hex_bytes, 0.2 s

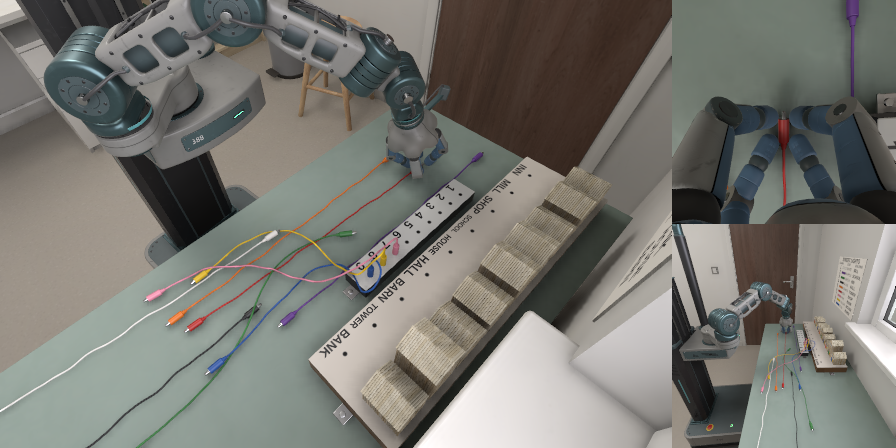R 157 635 646, 26 94 22, -6 24 -97, 23, tips 0 -21 157, 21 0 157, 0 21 157, -21 0 158. Camera 1404, -4 80 60, 100 5 0

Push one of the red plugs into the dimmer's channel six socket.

7F7808838800800800DB5800800800800800800800800800800800800
